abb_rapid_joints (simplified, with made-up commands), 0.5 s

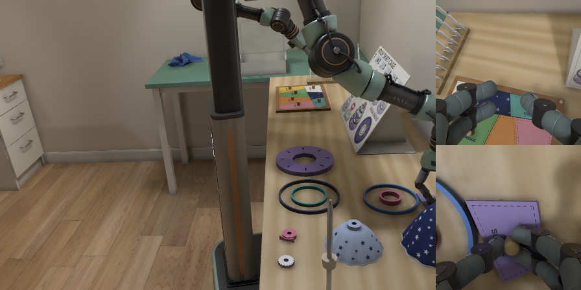R joints 6 26 56 29 -65 7, 387 -467 804, -1 0 -100, 92 -39 -1, 5, tips 0 -11 145, 12 11 146, -12 11 146. L joints -52 31 130 -18 -46 126, 303 366 1002, 63 23 -74, 4 -96 -27, 23, tips 0 21 146, 12 -19 146, -12 -20 146. Torso joints 931. Base. Camera -203 -1382 1469, 3 90 -43, 99 -8 -10
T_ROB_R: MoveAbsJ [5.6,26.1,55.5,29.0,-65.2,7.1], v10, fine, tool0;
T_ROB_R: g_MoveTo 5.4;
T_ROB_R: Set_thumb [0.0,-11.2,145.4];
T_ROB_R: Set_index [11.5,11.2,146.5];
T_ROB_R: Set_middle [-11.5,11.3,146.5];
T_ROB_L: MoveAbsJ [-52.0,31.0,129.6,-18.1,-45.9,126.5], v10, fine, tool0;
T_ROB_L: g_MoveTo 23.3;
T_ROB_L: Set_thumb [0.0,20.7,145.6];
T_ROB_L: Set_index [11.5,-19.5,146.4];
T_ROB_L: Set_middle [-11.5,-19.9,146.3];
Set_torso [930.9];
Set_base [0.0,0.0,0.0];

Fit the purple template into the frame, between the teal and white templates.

T_ROB_R: MoveAbsJ [-9.7,30.1,86.6,31.0,-77.5,19.5], v300, fine, tool0;
T_ROB_R: g_MoveTo 0.0;
T_ROB_R: Set_thumb [0.0,-7.7,143.7];
T_ROB_R: Set_index [11.5,9.6,145.9];
T_ROB_R: Set_middle [-11.5,9.6,145.8];
T_ROB_L: MoveAbsJ [-52.0,31.1,129.5,-18.1,-45.9,126.5], v10, fine, tool0;
T_ROB_L: g_MoveTo 23.4;
T_ROB_L: Set_thumb [0.0,20.8,145.5];
T_ROB_L: Set_index [11.5,-19.5,146.3];
T_ROB_L: Set_middle [-11.5,-20.0,146.3];
Set_base [-0.2,-0.2,0.0];
